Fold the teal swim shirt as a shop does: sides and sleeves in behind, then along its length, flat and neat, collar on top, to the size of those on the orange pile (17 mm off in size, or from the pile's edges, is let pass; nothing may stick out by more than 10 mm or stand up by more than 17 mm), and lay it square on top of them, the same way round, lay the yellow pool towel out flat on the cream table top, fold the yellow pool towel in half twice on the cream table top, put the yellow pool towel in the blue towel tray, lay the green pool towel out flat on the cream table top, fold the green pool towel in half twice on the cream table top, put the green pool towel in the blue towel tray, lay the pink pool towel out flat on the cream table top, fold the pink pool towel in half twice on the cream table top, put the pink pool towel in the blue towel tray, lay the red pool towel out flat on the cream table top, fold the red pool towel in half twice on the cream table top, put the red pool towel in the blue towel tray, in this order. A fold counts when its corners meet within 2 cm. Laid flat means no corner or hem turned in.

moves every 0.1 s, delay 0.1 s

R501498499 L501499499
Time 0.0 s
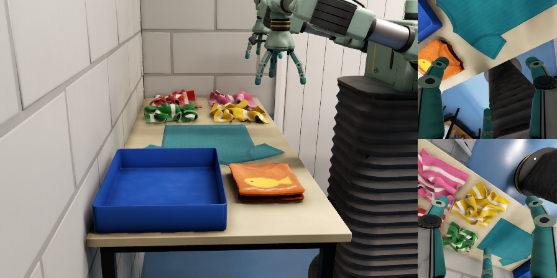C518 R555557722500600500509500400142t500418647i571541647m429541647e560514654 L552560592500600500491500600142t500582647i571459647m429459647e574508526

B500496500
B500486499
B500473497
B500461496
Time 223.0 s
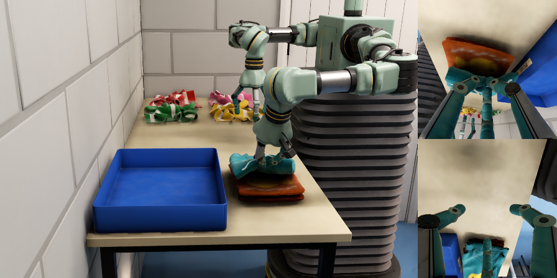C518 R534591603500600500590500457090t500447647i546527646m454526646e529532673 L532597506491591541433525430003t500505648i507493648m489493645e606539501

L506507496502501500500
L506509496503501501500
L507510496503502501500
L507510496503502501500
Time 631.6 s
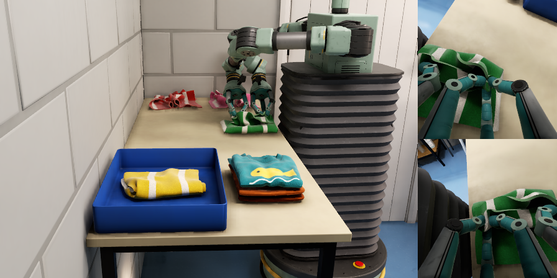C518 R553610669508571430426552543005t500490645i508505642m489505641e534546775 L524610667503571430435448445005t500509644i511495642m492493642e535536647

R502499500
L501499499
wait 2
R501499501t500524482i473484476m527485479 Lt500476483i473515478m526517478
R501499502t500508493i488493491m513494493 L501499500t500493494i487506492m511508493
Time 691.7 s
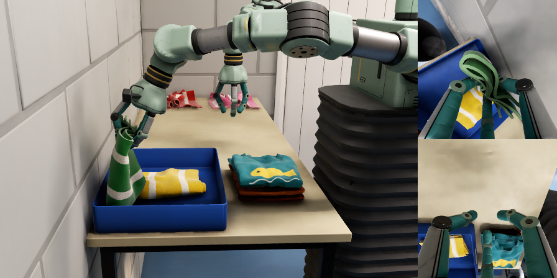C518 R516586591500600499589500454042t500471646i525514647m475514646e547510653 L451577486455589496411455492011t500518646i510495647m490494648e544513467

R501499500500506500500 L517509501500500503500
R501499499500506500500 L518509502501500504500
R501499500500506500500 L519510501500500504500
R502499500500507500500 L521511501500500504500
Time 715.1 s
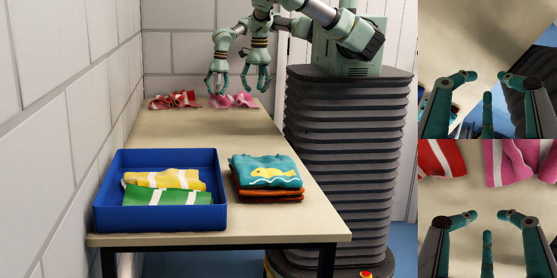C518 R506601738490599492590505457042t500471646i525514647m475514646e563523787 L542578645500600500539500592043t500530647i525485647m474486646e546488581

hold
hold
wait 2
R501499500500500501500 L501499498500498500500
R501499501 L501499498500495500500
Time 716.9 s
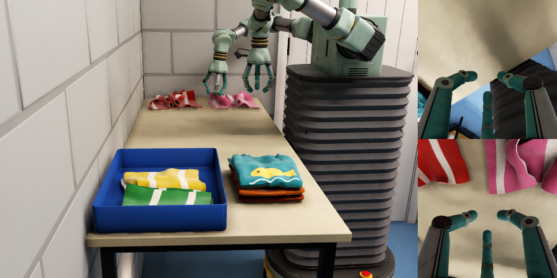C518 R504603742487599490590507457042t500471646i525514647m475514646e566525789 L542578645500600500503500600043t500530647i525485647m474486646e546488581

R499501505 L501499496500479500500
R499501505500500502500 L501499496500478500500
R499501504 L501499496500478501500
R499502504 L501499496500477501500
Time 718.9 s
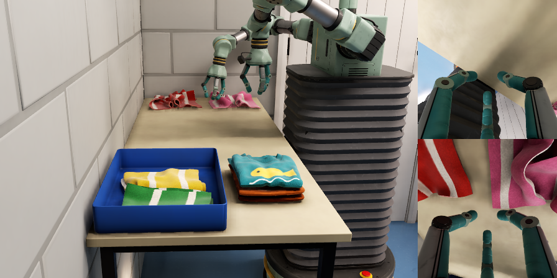C518 R502610749482597486590510457042t500471646i525514647m475514646e570529791 L542578639500600500405500530043t500530647i525485647m474486646e547489576

R501503501499500501500 L501499496500477501500
R501504501499500501500 L500499496500478501500
R501504501 L500499496500478500500
R501504501500500501500 L501499496500479500500
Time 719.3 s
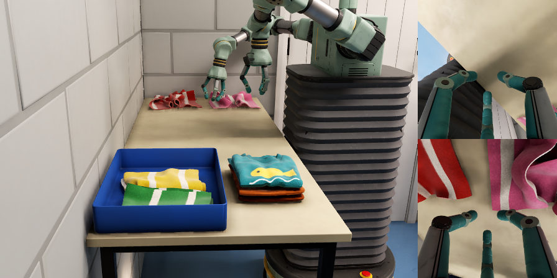C518 R502611749481597486590511457042t500471646i525514647m475514646e570529792 L541578638500600500400500505043t500530647i525485647m474486646e547490575

R501504501500500501500 L501499496500479500500
R501504500 L501499496500480500500
R501504500 L501499497500481500500
R501503500500500501500 L501499497500482500500
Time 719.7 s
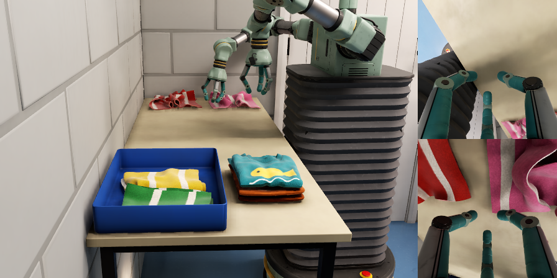C518 R502613750481597485589511457042t500471646i525514647m475514646e570530792 L541578637500600500402500481043t500530647i525485647m474486646e547490574

R501503500 L501499497500483500500
R501503500 L501499497500484500500e501499499
R501503499 L501499497500485501500
R501503499 L501499497500486501500
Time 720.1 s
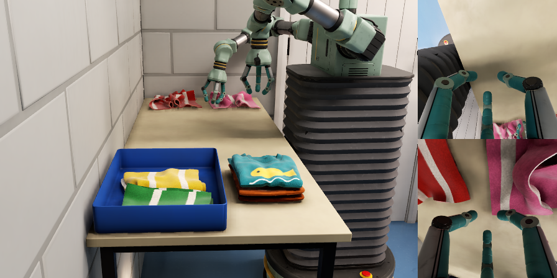C518 R502615750480597485589512457042t500471646i525514647m475514646e570531792 L541578637500600500407500463043t500530647i525485647m474486646e547491573

R501502499499500501500 L501498497500487500500
R501502500 L501498497500488500500
R501501500 L501499498500490500500
R502501499 L501499498500492500500
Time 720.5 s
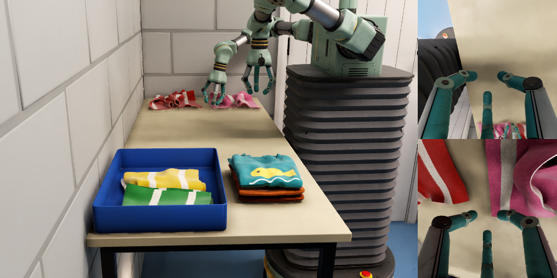C518 R502616750479597485589512457042t500471646i525514647m475514646e570531792 L541578636500600500414500449043t500530647i525485647m474486646e548490572

L501499499500494500500
hold
R501499499 L501499499
hold
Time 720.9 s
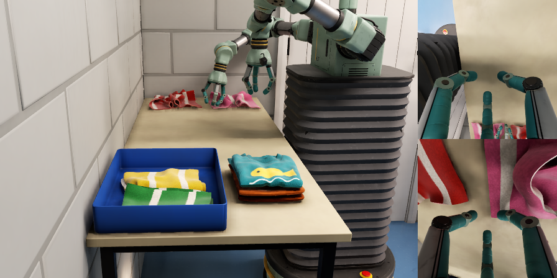C518 R502617750479597484589512457042t500471646i525514647m475514646e571532792 L541578636500600499418500443043t500530647i525485647m474486646e548490572

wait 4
L501499498
hold
hold
hold
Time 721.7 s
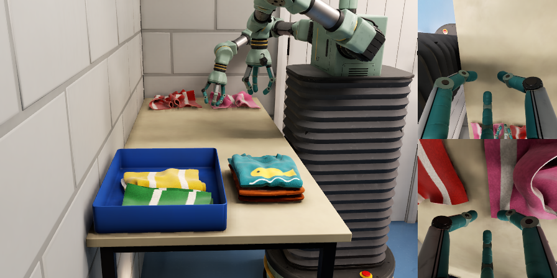C518 R502617750479597484589512457042t500471646i525514647m475514646e570532792 L541578636500600499418500443043t500530647i525485647m474486646e548491572

hold
R501500499
R501504499
R501507499
R501508499
R501507499
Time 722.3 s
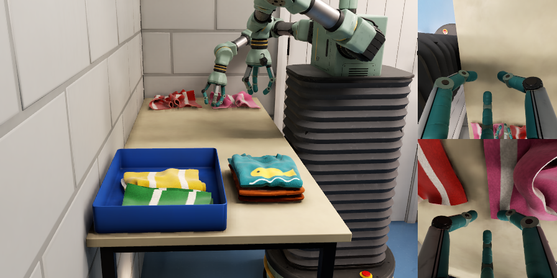C518 R502618750479597484589512457042t500471646i525514647m475514646e570532792 L541578636500600499418500443043t500530647i525485647m474486646e548491572

R501504500
R502503497
R503502492
R504501486i502501501
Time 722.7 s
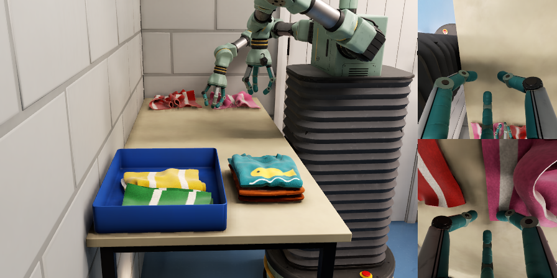C518 R502620750479597484589512457041t500471646i524513646m475514646e570533791 L541578635500600500418500443043t500530647i525485647m474486646e548491572

R504500482i503503501
R505500479499500501500i503504502
R505500477i503505502
R506500475
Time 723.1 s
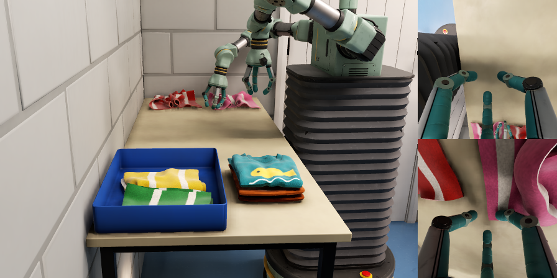C518 R503620745479596484589512457041t500471646i524512645m475514646e568533791 L541578636500600499418500443043t500530647i525485647m474486646e548491572

R506501474i503506502
R505501472i503506503
R505500471i504507503
R504500469
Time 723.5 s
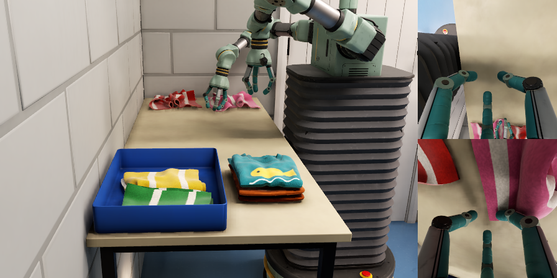C518 R504620738478596484589513457041t500471646i524512646m475514646e565533789 L541578636500600499418500443043t500530647i525485647m474486646e548491572

R504501469499500501500
R503501467i504507502
R503501466
R502501465
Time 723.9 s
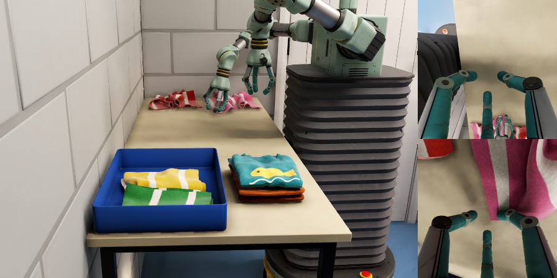C518 R504619729478596484589513457042t500471646i525513646m475514646e561534786 L541578636500600499418500443043t500530647i525485647m474486646e548491572

R501501464
R500501464499500501500
R499500463
R499500463i502506502
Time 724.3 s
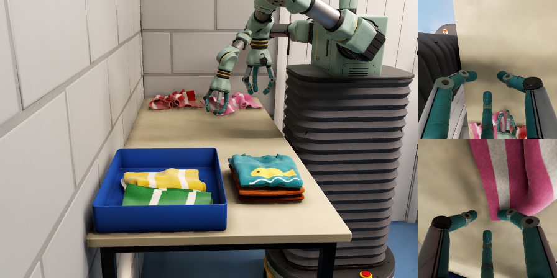C518 R504619718477596483589513457043t500471646i526515647m475514646e555535781 L541578636500600499418500443043t500530647i525485647m474486646e548491572

R498501462499500501500
R497501461i502505502
R496501461499500501500
R495500461i501503501
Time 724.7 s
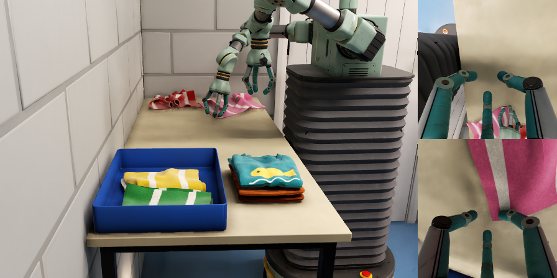C518 R503619707477596483589514457043t500471646i526516647m475514646e548536774 L541578636500600499418500443043t500530647i525485647m474486646e548491572

R494501461499500501500i501503501
R493501461
R492500462499500502500i501502501
R491500462
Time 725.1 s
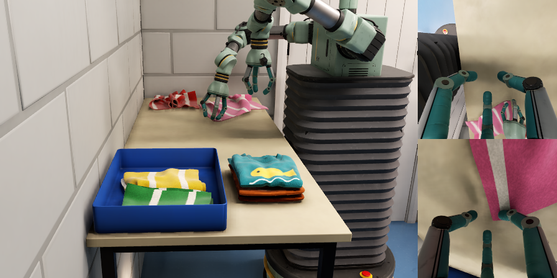C518 R501619695476596482589514457043t500471646i526516647m475514646e541538766 L541578636500600499418500443043t500530647i525485647m474486646e548491572

R490500462498500502500i500502501
R489500463i500501501
R489501464
R488500464
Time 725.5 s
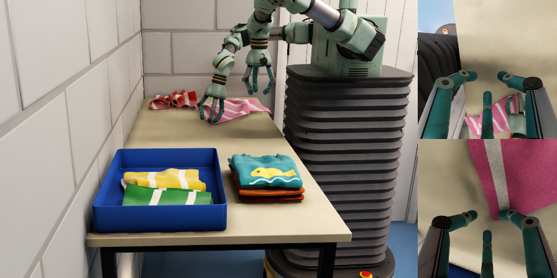C518 R497619684475595481589515457043t500471646i526516647m475514646e535539757 L541578635500600499418500443043t500530647i525485647m474486646e548490572

R487500464499500502500
R487500465i501501500
R487501466
R486500468499501501500
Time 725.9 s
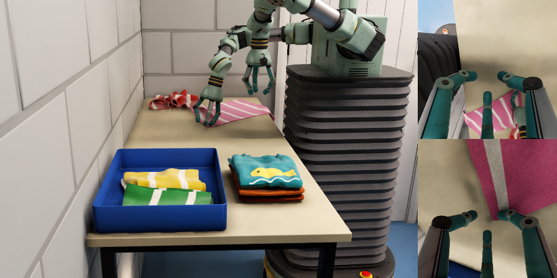C518 R493619673474595481589515457042t500471646i525515647m475514646e531541747 L541578635500600499418500443043t500530647i525485647m474486646e548490572

R486500469499501501500
R485500470499500502500
R485501471499500502500
R485501472
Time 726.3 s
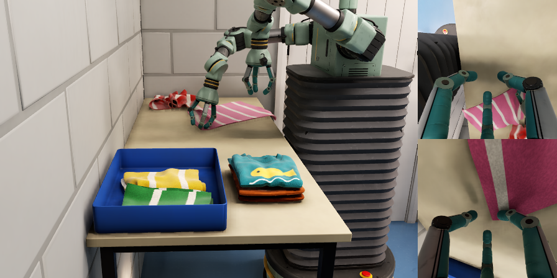C518 R488619663473594480588516456042t500471646i525515647m475514646e527542738 L541578635500600500418500443043t500530647i525485647m474486646e548490572

R485500473
R486500474498500502500
R486500476
R486501477
